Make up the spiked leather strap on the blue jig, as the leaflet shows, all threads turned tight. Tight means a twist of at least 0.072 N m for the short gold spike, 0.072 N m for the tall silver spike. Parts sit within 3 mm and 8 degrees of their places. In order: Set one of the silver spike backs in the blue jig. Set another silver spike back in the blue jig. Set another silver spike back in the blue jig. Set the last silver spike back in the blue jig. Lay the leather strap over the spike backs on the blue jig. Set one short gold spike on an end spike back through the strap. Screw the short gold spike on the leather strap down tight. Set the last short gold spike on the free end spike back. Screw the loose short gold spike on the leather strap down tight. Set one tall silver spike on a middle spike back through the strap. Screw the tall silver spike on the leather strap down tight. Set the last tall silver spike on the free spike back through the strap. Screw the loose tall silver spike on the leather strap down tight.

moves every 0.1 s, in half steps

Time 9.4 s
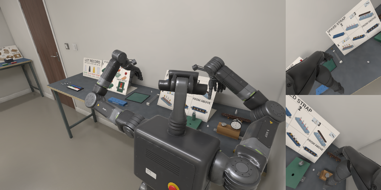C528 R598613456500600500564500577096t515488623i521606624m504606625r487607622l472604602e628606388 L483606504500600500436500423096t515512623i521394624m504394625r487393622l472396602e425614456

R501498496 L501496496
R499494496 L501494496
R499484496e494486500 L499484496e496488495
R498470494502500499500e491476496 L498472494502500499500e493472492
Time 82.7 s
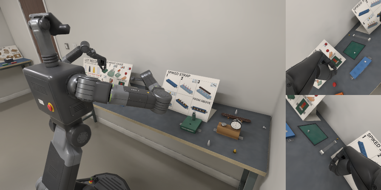C528 R504642517500600500524500597000t515539625i517554626m506543569r490541562l479540556e516598416 L414600568500600500423500436000t515458624i517447626m506456569r490460561l478460556e325588545

R397496562500468500500
R397496562500470502500e477506579
R399498561500470502500e473504580
R400498559502470500500e468504579
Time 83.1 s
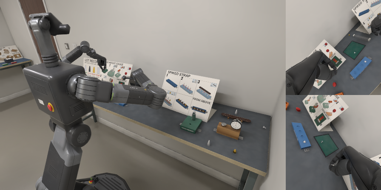C528 R484642529500600500503500600000t515539625i517554626m506543569r490541562l479540556e512600431 L414600568500600500423500436000t515458624i517447626m506456569r490460561l478460556e325588545

R398498559502468500500e462504580
R398498559502468500500
R399498561500468500500
R399498561500470500500
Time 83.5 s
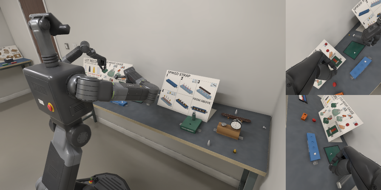C528 R464642541500600500482500598000t515539625i517554626m506543569r490541562l479540556e503600447 L414600568500600500423500436000t515458624i517447626m506456569r490460561l478460556e325588545

R400508559500470502500
R404524556502470502500
R415546550502468500500
R433572539502468500500
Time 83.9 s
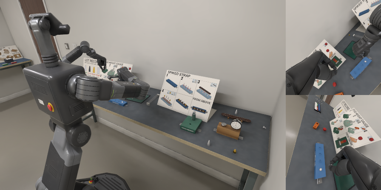C528 R445646552500600500462500592000t515539625i517554626m506543569r490541562l479540556e490602461 L413600568500600500423500436000t515458624i517447626m506456569r490460561l478460556e325588545

R455584526502472500500
R478582511502478502500
R492564502502486500500e475520506
R499540496
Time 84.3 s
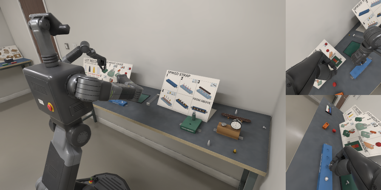C528 R438662556500600500448500585000t515539625i517554626m506543569r490541562l479540556e481608464 L414600568500600500423500436000t515458624i517447626m506456569r490460561l478460556e325588545

R500518498
R499508496500500502500
hold
R502498498500500500500
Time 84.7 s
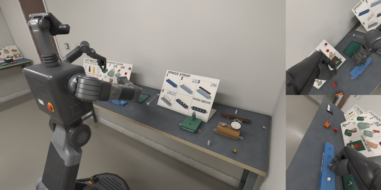C528 R438665556499600500447500585000t515539625i517554626m506543569r490541562l479540556e481609464 L414600568500600500423500436000t515458624i517447626m506456569r490460561l478460556e325587545

hold
hold
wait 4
R503498495
hold
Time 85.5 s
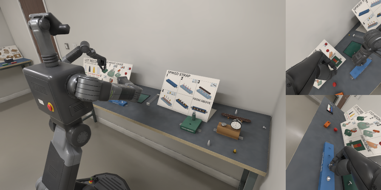C528 R439665556500600500447500585000t515539625i517554626m506543569r490541562l479540556e481608464 L414600568500600500423500436000t515458624i517447626m506456569r490460561l478460556e325587545

hold
hold
R499500496
R499504496500502500500
R500508498
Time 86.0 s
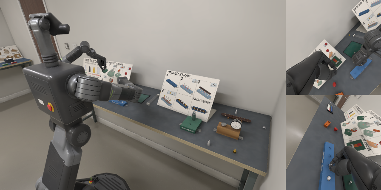C528 R439666556500600500448500585000t515539625i517554626m506543569r490541562l479540556e481609464 L414600568500600500423500436000t515458624i517447626m506456569r490460561l478460556e325587545

R502508498500504500500
R502508498
R499506496
R500504498502502500500
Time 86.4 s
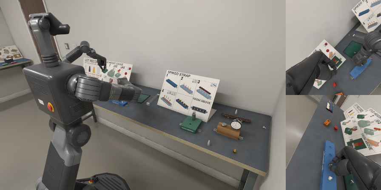C528 R439667556500600500449500586000t515539625i517554626m506543569r490541562l479540556e480610464 L414600568500600500423500436000t515458624i517447626m506456569r490460561l478460556e325587545

R500502498
hold
R501502496
hold
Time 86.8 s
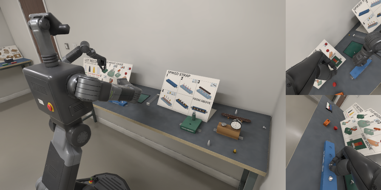C528 R438668556500600501450500586000t515539625i517555626m506543569r490541562l479540556e480610464 L413600568500600500423500436000t515458624i517447626m506456569r490460561l478460556e325587545

hold
Rt501502499i500497499
Rt500501500i500499500
Rt500499500i500501500
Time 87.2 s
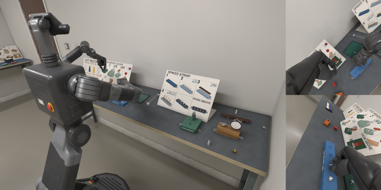C528 R439668556500600501450499586000t515538625i516555626m506543569r490541562l479540556e480610463 L414600568500600500423500436000t515458624i517447626m506456569r490460561l478460556e325587545

Rt500499500
Rt500498500i500502500
Rt500498500i500503500
Rt500494500i499507500m500500501r500500501l500500501
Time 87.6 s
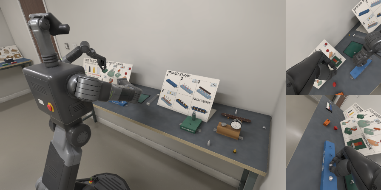C528 R439668556500600501450500586000t515536625i517556626m506543569r490541562l479540556e480610463 L414600568500600500423500436000t515458624i517447626m506456569r490460561l478460556e325587545

Rt500491499i499510499m500500502r500500502l500500502
Rt500491499i498510499m500500502
Rt500493500i498508500m500500502r500500502l500500502
Rt500498500i499503500m500500503r500499502l500499502
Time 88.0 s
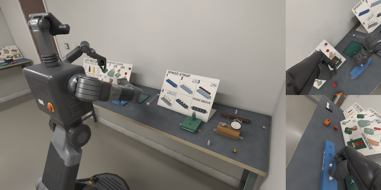C528 R439668556500600500450500586013t515527624i515566625m506543573r490541565l478540559e480610463 L414600568500600500423500436000t515458624i517447626m506456569r490460561l478460556e325588545

Rt500504500i500499500m500500502
Rt500505500i500497500m500500499r500500499l501500499
Rt500505500m500500497r500500497l501500497
hold
Rm500500498r500501498l500500498
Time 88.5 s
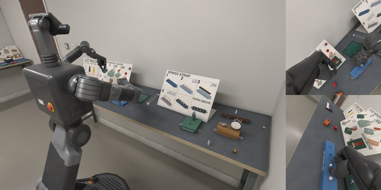C528 R439668556500600500450500586006t515532624i515564625m507543571r490540563l479539557e480610463 L414600568500600500423500436000t515458624i517447626m506456569r490460561l478460556e325587545

R502486498500502500500i500499500 L507506496500502500500t500497499i500502499m500500501
R501466496500504500500t500498500i500501500m500500501r500500501l500500501 L522520497500508500500t501501500i500499500m500500502r500500502l501500502
R508438492500508500500t500496500i500502500m500500502r500500502 L544538496500514500500t500505500i499497500m500501504l501501503
R520416481500514500500t500495500l500500503 L565554496502520500500t500506500i499496500m500500504r500500502
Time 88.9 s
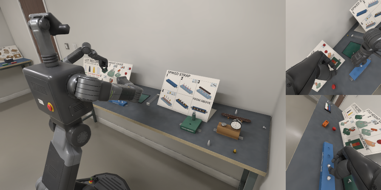C528 R439663555500600500452500588008t515531624i515564625m507543571r491541563l479539557e482608463 L417604568500600499420500440000t515460624i517445626m506456571r490460563l479461557e328589546

R538404469500522500500m500500502r499500502l500500502 L581566494502524500500t500504500m500500503r500500502l500500502
R550408456500524500500m500500502l500500502 L585568495502526500500r500500502
R560416448500524500500m500500502r500500502e564466457 L587566497500528500500r500500502
R565426441498524500500r500500501e564468449 L585566497500528500500i500501500
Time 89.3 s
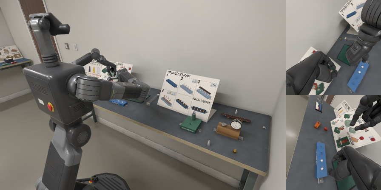C528 R448646549500600501465500594012t515528624i515566625m507543573r490541565l478539559e494602457 L433617568500600500411500455000t515464624i516442626m506456574r490460565l479461559e339596546

R571432439498524500500e562468445 L585566497502526500500t500499501
R572438437498524500500 L583568496502526500500
R574440436500524500500 L579570497502526498500t500499500
R575444434500524500500 L577574497500526498500
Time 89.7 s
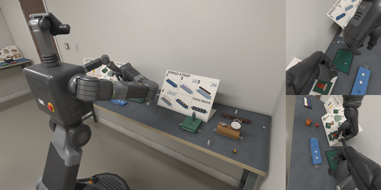C528 R462633537500600501481499598012t515528624i515566625m507543574r490541566l478539560e506597446 L450631569499600500404499471000t515463625i516443626m506456574r490460566l479461559e353601545

R579448431498524500500 L573580496500526498500
R577450434498522500500 L567584497502526500500
R577452434498522500500 L555590498502526500500
R577452434500524500500 L545594498502526500500
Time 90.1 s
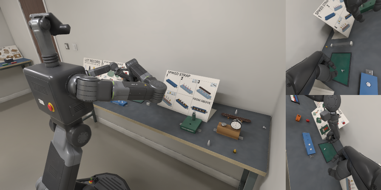C528 R478624525500600501497499600012t515528624i515566625m507543574r490541566l478539560e514593432 L463647568499600500401499489000t515463624i516443626m506456574r490460566l479461559e367606541

R579452431500524500500 L530592497502524498500
R577454432500524500500e526468425 L516580498502518498500
R577454432498524500500 L504560499502512498500
R575452434498524500500 L500536500
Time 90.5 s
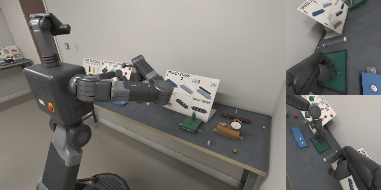C528 R493615512500600501514499599012t515528624i515566625m507543574r490541566l478539560e520587417 L468663568500600500400500502000t515463624i516443626m506456574r490460566l479461559e375610536

R577450434498524500500 L498518500
R577450434500524500500
R571454439500522500500
R557458451500518500500 L498498498
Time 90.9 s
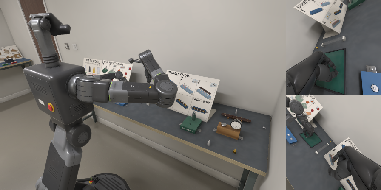C528 R509606500500600501529499596012t515528624i515566625m507543574r490541566l478539560e521582403 L468666569500600500400500503000t515463624i516443626m506456574r490460566l479461559e375611536

R540468467498512500500
R524478478498508498500
R512486489 L496498501
R501492496500502498500
